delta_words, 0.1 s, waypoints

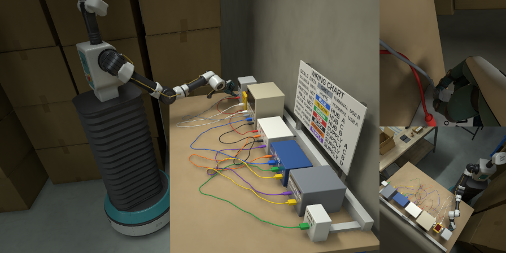R 221 772 1573, 73 68 6, -7 -1 100, 3, tips 15 34 124, 20 59 127, 7 45 63, -10 43 56, -22 42 51. Base. Camera 1658, -6 53 84, 99 10 0

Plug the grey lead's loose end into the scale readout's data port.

R right 2 away 1 tipaway 0 close 3t505534484i502466482m500500500r500500500l501499501 B501500501
